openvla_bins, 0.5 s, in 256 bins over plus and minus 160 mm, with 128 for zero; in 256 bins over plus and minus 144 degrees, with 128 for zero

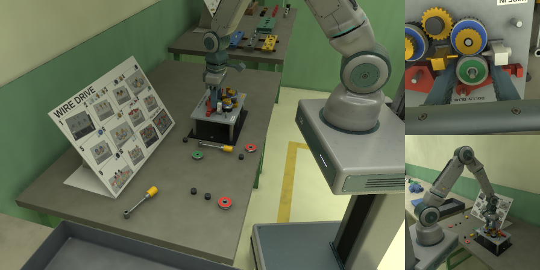R 50 -124 1126, 2 81 58, -30 56 -77, 44. Base. Camera 677, -1 -81 -58

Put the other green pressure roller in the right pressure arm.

125 109 107 128 128 128 102 128 128 128
